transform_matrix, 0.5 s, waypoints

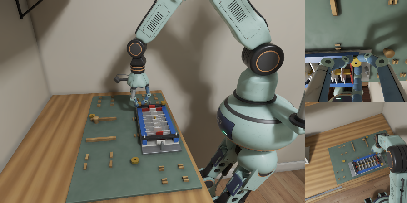R 460 -109 924, 0 1 -100, -54 -84 0, 17, tips 0 -16 145, 15 4 145, -12 13 146. Base. Camera 524 690 1353, -14 -87 -47, -99 15 2
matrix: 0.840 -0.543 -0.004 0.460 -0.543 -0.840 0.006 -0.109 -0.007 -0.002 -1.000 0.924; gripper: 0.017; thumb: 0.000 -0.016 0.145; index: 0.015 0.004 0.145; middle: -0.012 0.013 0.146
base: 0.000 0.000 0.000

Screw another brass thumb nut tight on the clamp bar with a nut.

matrix: 0.842 -0.540 -0.001 0.459 -0.540 -0.842 0.003 -0.109 -0.002 -0.002 -1.000 0.924; gripper: 0.013; thumb: 0.001 0.002 0.135; index: -0.019 0.007 0.126; middle: 0.005 -0.019 0.125
